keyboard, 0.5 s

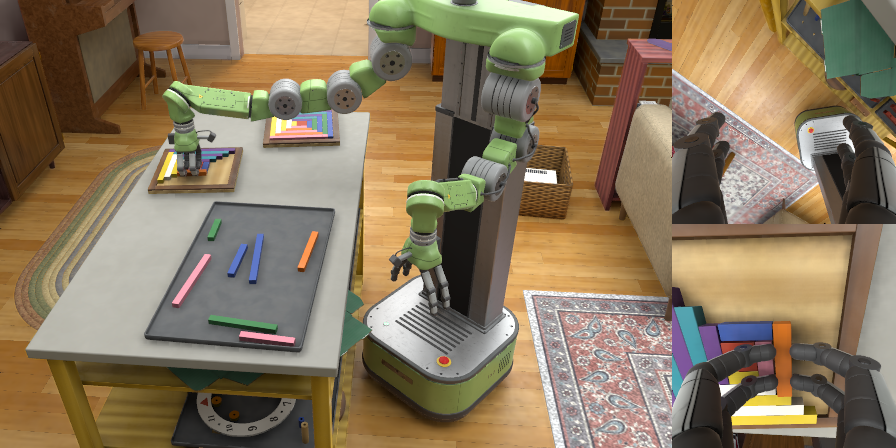R -467 1022 1773, 0 100 0, 1 0 -100, 12, tips 18 -15 130, 18 14 130, -18 14 130, -18 -14 130. L 180 1015 1190, 0 100 -1, -55 1 84, 126, tips 18 74 147, 18 -74 147, -18 -74 147, -18 74 147. Base. Camera 1848, -1 57 82, 100 2 0

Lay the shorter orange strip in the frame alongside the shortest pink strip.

R> a1 f1 thumb 0 -5 3 index 0 8 4 middle 0 8 4 ring 0 -9 4
